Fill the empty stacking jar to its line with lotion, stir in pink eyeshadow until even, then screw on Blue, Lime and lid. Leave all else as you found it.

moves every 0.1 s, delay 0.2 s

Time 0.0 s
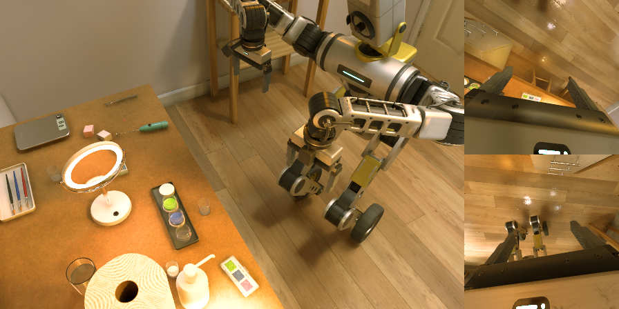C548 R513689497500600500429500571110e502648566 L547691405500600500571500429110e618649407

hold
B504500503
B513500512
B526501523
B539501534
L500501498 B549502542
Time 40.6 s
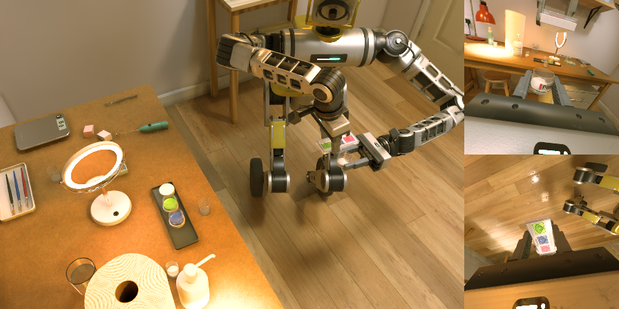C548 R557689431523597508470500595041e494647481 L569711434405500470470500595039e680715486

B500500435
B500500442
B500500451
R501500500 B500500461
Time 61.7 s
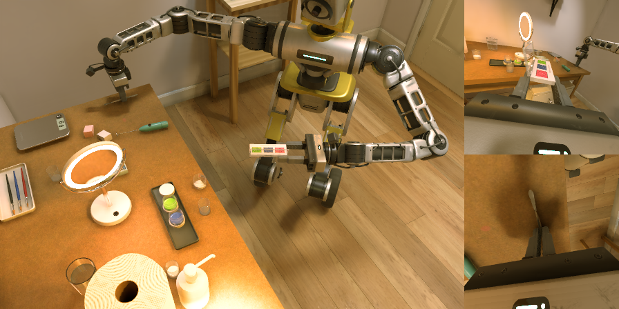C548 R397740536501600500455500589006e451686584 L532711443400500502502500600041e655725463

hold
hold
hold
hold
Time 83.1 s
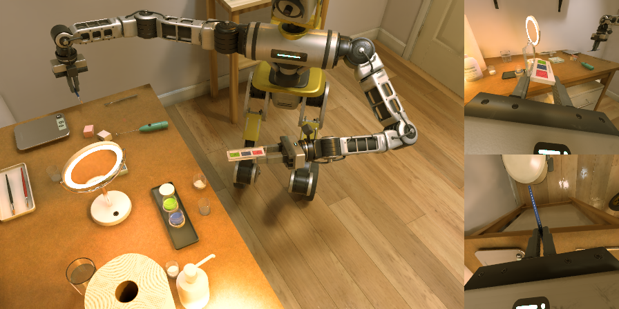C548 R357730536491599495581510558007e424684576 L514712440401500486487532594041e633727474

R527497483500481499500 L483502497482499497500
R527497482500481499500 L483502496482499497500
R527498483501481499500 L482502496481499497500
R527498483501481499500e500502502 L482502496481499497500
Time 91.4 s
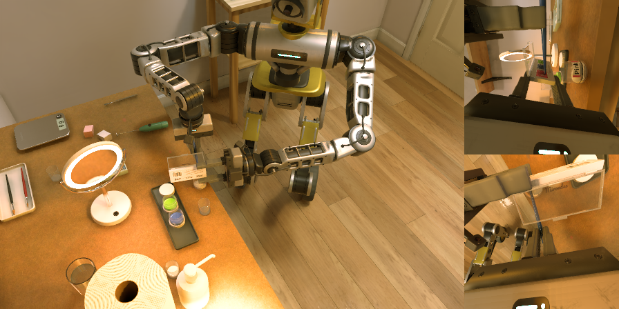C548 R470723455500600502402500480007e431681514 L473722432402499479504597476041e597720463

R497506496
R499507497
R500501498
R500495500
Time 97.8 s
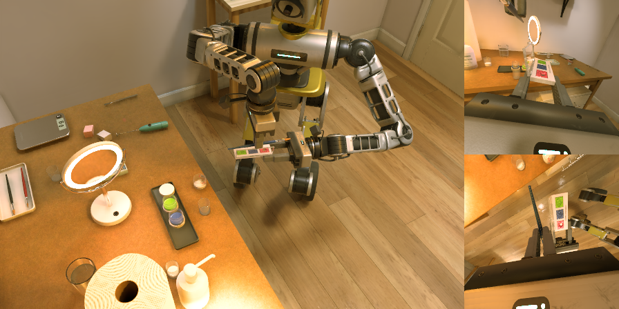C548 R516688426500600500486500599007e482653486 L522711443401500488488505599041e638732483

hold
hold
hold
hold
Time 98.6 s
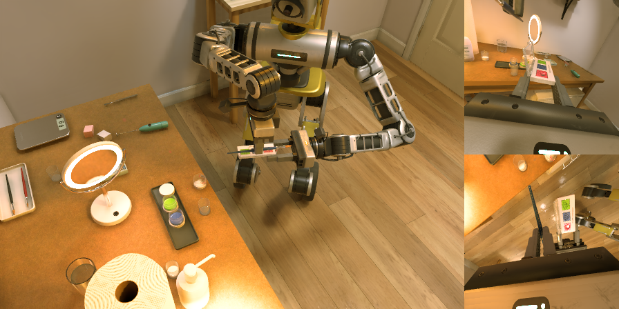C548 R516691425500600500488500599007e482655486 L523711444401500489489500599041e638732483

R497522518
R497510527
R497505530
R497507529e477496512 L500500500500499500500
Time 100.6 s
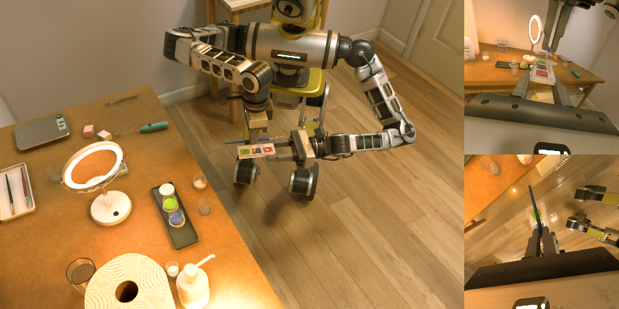C548 R514699443500600500488500599007e462654493 L523711444401500488488500599041e639732483

hold
hold
R501497501501501495500 L498507503
R503493502501501490500 L495515506500499500500
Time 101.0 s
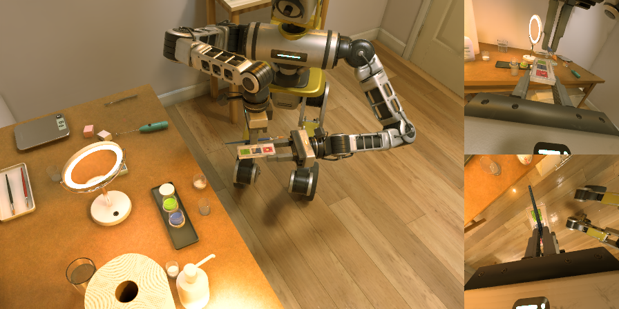C548 R514699443500600500488500599007e462654493 L523711444401500488488500599041e639732483

R503489503501502485500 L491528511500497500500
R504487503502502483500 L488538516500495500500
R504487503502502482500 L487543520500495500500
R505487503502502482500 L488545521500495500500
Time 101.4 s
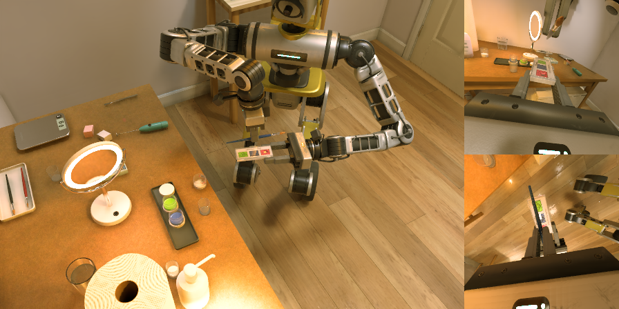C548 R515696444517599501490501600007e456657495 L520720447401500485485500599041e638737488

R505487504502502482500 L491546522500495500500
R504487504502502483500 L495545524500495500500e497517529
R504486503501501483500 L502541528500495500500e502514533
R504486502501501483500 L505532530500496500500e503512538
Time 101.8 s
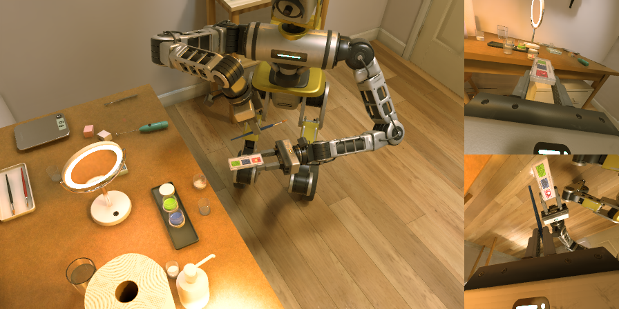C548 R517690446543590503493500600007e449662498 L516740457403500477477500597041e636745499

R503490502501502487500 L500512521500497500500e509496500
R501494502500501492500 L497495508500498500500e512476459
R501496501500500495500 L499493500500498499500e509473454
R501496501501500495500 L498488501500499500500e502482471
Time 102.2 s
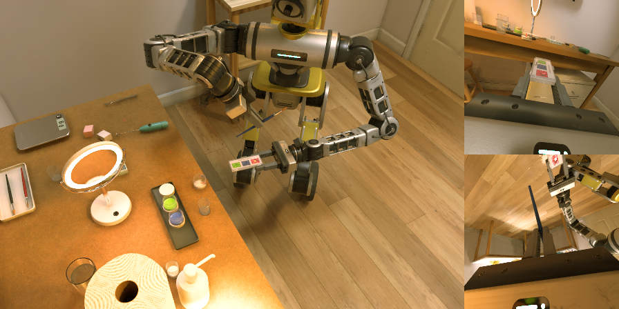C548 R518685447562578502496500600007e445666501 L516749467404500471471500596041e639743499

R501495501501501495500 L495488502500499500500e498489480
R501496500500501495500 L494488502500499500500
R502495501500501493500 L489486501499498500500
R503490502500501488500 L474482498499496500500
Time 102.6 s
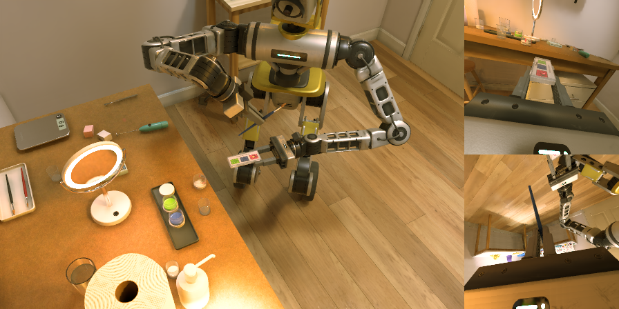C548 R519683447568573502496500600007e443668502 L514744467405500469469500595041e638737489

R503486502500502484500 L459481496500495500500
R502485503501502482500e489511509 L451484496500495500500
R503484503501502482500e490514508 L449489496500495500500
R503484503500502482500e491516507 L449493496500495500500
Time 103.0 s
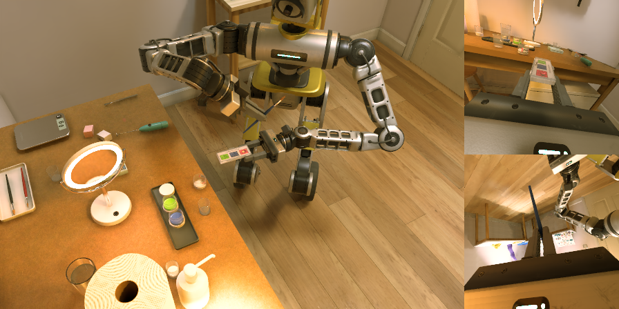C548 R520678448582557501499500600007e439673505 L499737466407500463463500593041e621737478

R502484503500502482500e491517508 L450496496500495500500
R501484503500502482500e492516508 L453499496500496500500
R501485502500502482500 L462503496500496500500
R502487502500502482500 L479512498
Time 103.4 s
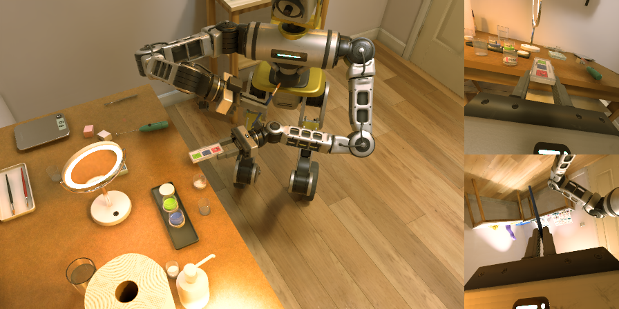C548 R521671449593536498502500600007e435680508 L479735465410500457457500590041e597738477

R501488502499502483500 L493516500
R501491501499501485500 L500513500
R500493500500501488500 L501508499501500500521
R500497500500501494500 L500504499
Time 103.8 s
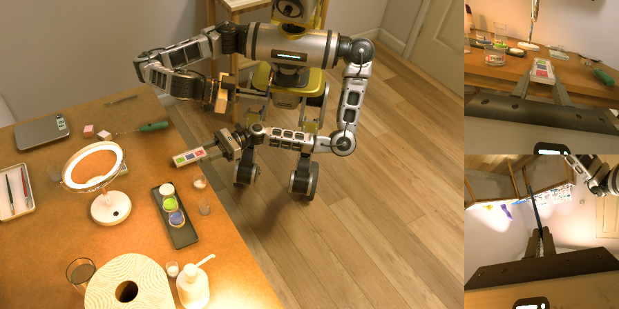C548 R522666450599511495505500600007e433688511 L471740464411500454454501589041e591741481

L500502500500500500500
hold
R500500500
hold
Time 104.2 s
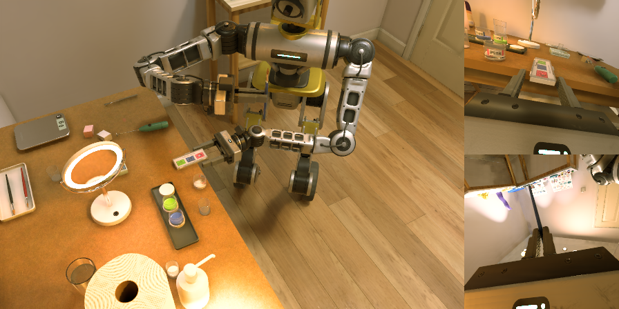C548 R521665450600503494506500600007e433690511 L471741464411500454454500589062e592741481

hold
L506500503
L513500507e512500498
L521499510
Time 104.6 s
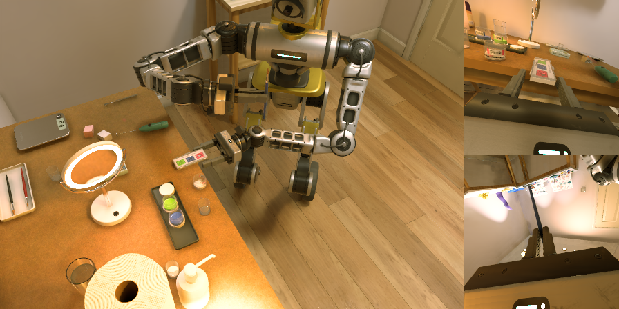C548 R521665450600503494506500600007e433690511 L471741464411500454454500589062e593742481

L527498508
L529497494
L526494475500500500496
L518492461
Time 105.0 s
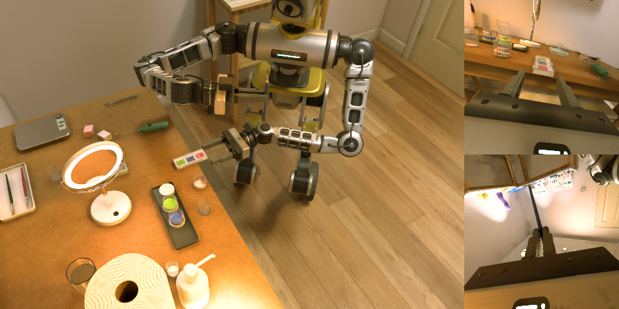C548 R521665450600503494506500600007e433690511 L483741466411500454454500589062e603742480

L509491456e511483483
L497492456e497483483
L487493460e486487487
L485494472e484491492
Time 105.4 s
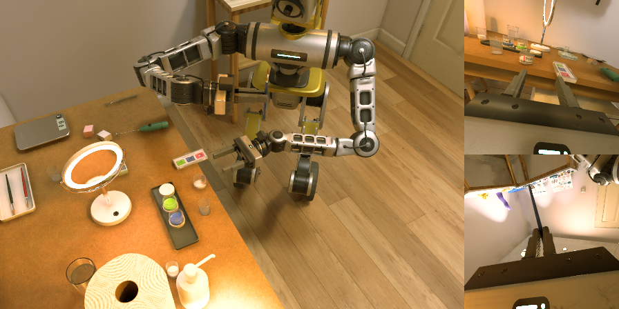C548 R522665450600503494506500600007e433690511 L487737448411500454454500589058e608735473

L489496483e488494495
L495499492e494498497
Le498500499
L500500500
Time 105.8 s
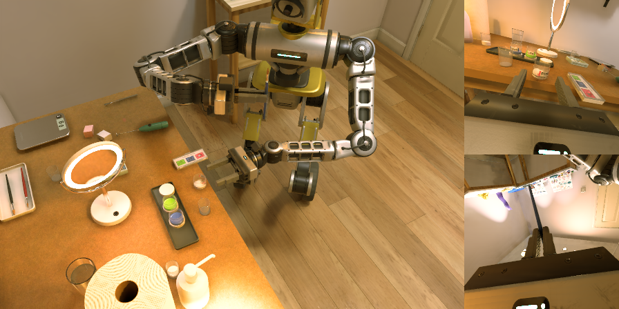C548 R521665450600503494506500600007e433690511 L482735439411500455455500589058e603732471

hold
R500500500
hold
hold
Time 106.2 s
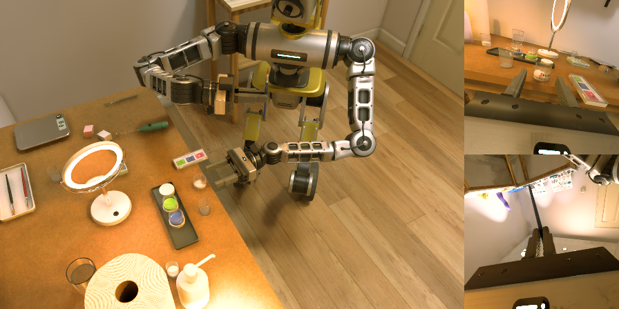C548 R521665450600503494506500600007e433690511 L482735439411500454454500589058e603732471

L494501498
L487502495
L482503491
L480503490
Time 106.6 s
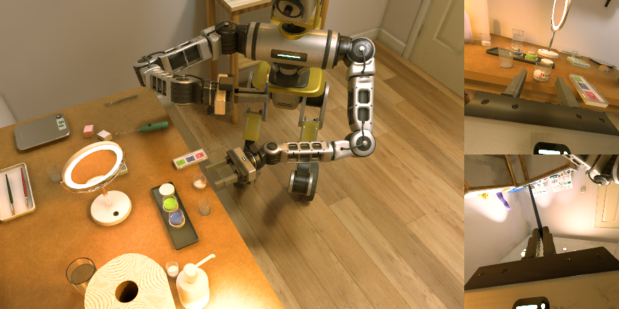C548 R521665450600503494506500600007e433690511 L480736439411500454454500589058e600732471

L482503491
L486502493
L492502496
hold
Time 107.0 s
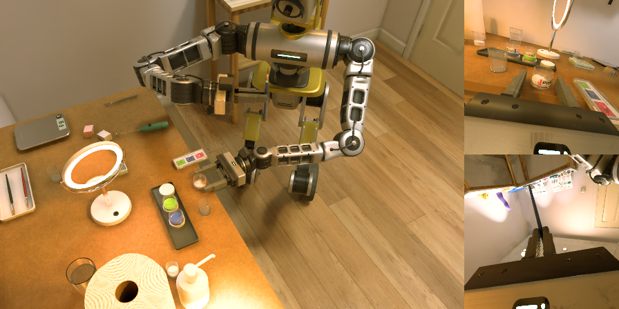C548 R521665450600503494506500600007e433690511 L472737434411500454454500589058e591733472

hold
L500499501500501500460
L500499500500501500460
L500500500500500500460
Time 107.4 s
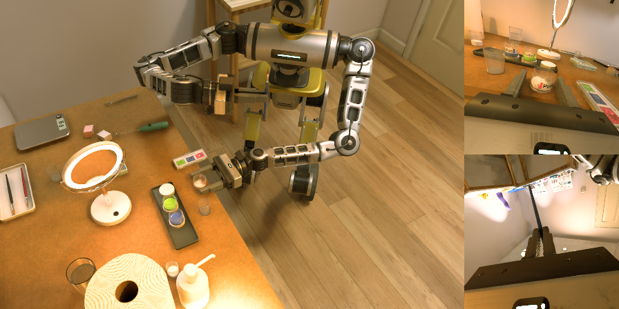C548 R521665450600503494506500600007e433690511 L471737434411500455455500589058e591733472

L500500500500499500490
L500500500500500500490
L500500500500500500490
hold
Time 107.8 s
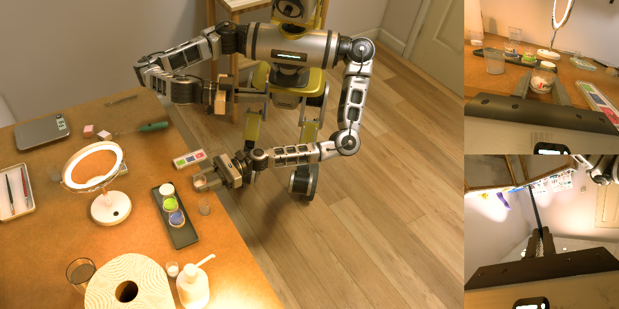C548 R521665450600503494506500600007e433690511 L471737434411500455455500589040e591733472

hold
hold
hold
L500493501
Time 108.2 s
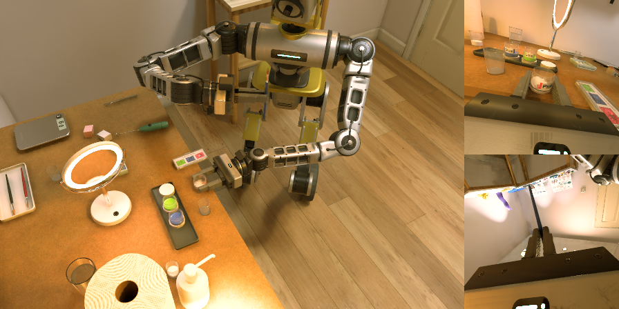C548 R521665450600503494506500600007e433690511 L471737434411500454454500589040e591733472

L502484501500501500500
L512477502500503500500
L523473503500505500500
L533473506500507500500
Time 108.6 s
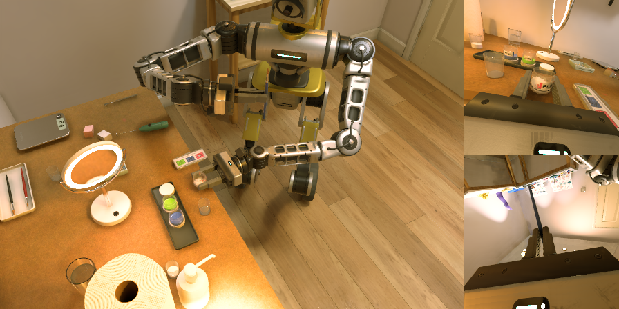C548 R521665450600503494506500600007e433690511 L472732434410500456456500590040e594728468

L541474508500509500500e548471484
L546478508500510500500e553468488
L549482509500510500500e554473497
L550486509500510501500e553483507
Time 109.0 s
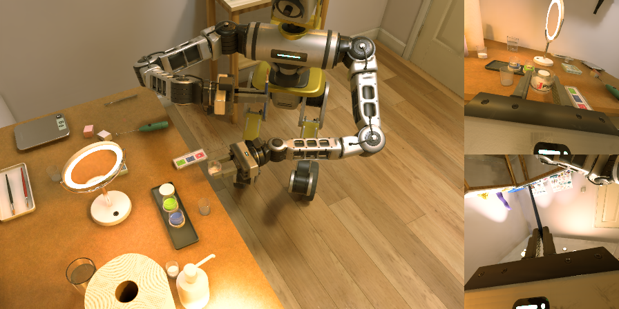C548 R521665450600503494506500600007e433690511 L488721437406500466466500594040e614716461

L550487509500510501500e552493516
L549489509500509500500
L546490509500509500500
L535492507499507500500
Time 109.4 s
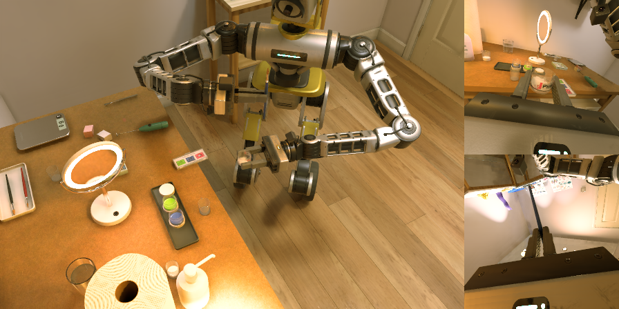C548 R521665450600503494506500600007e433690511 L510715441402500479479500598040e637711467

L522494504499505500500
L510497502
L503499500
hold
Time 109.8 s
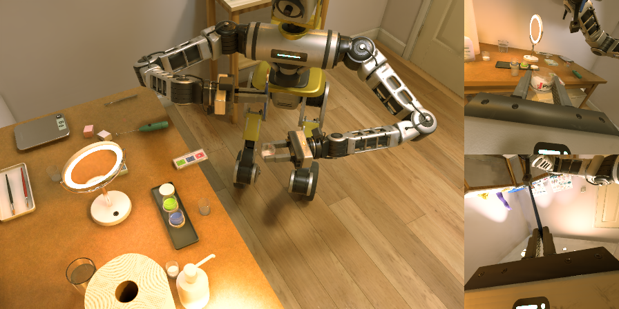C548 R521665450600503494506500600007e433690511 L523711443401500488488501599040e646714474

hold
hold
hold
hold
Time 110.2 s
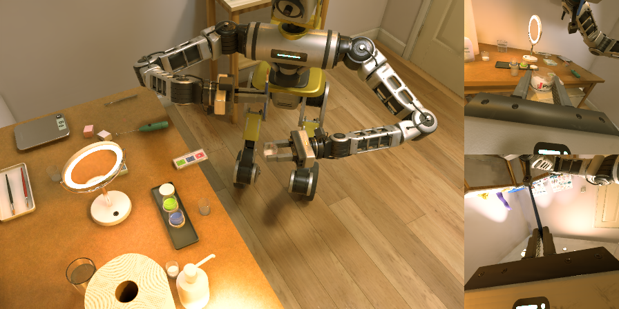C548 R521665450600503494506500600007e433690511 L523711443401500488488500599040e646714474

R503506497
R506514494
R511525489
R514534486
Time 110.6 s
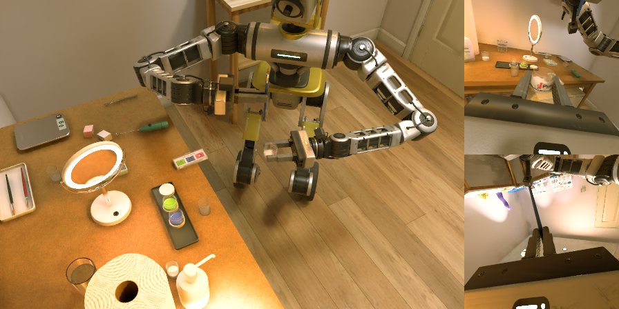C548 R522666449600503495505500600007e434691510 L523711443401500488488500599040e646714474

R512537488
R507534492
R503529496e502511501
R501526499
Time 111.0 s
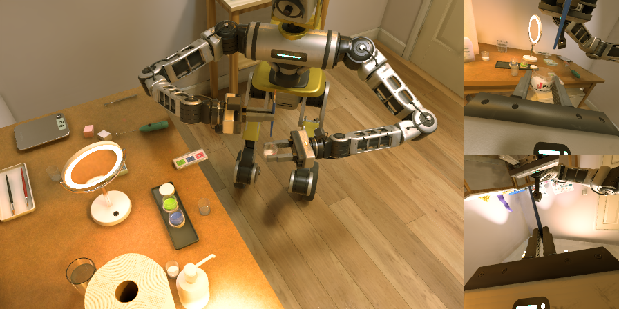C548 R528682444600503495505500600007e437699507 L523711443401500488488500599040e646714474

R500523500
R499519500
R500513500
R500508500
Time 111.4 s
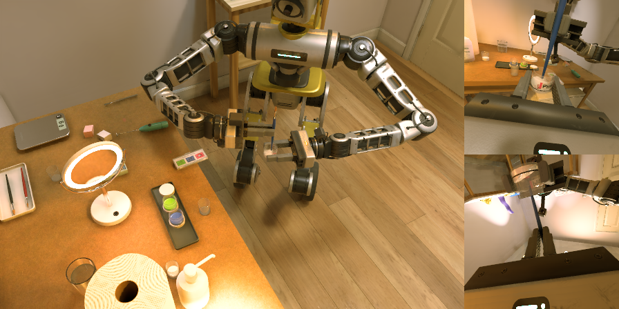C548 R528692444600503494506500600007e438703509 L523711443401500488488500599040e646714474

hold
hold
hold
R497500497
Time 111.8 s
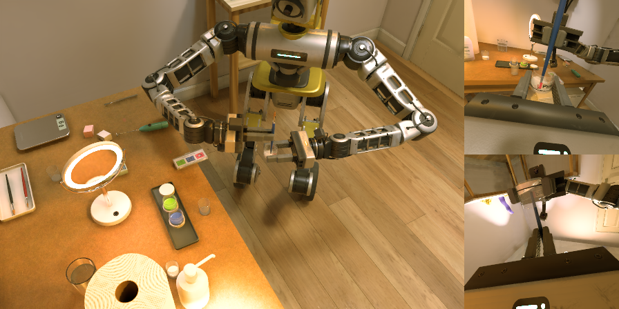C548 R528694444600502494506500600007e438704509 L523712443401500488488500599040e646714474

R495498493
R501498492
R510499495
R512500504
